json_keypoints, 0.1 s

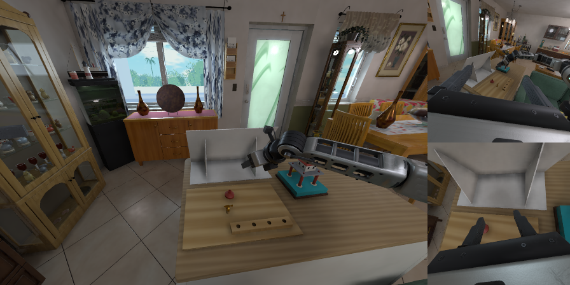R 564 -253 166, 67 15 -73, 21 -98 -1, 63. L 362 253 399, 41 -91 -7, -91 -40 -5, 110. Base. Camera 130 -17 495, 88 -16 -45, -18 -98 0
{"right": {"points": [483.9, -271.3, 253.3, 555.0, -212.6, 166.1, 572.7, -293.2, 165.3]}, "left": {"points": [312.8, 362.0, 407.0, 302.2, 226.5, 395.0, 420.9, 278.9, 402.1]}, "base": [0.0, 0.0, 0.000]}

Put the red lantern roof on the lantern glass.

{"right": {"points": [483.7, -237.0, 219.5, 551.5, -172.3, 134.0, 575.5, -251.3, 133.1]}, "left": {"points": [312.8, 362.2, 407.0, 302.2, 226.7, 395.1, 420.9, 279.1, 402.2]}}
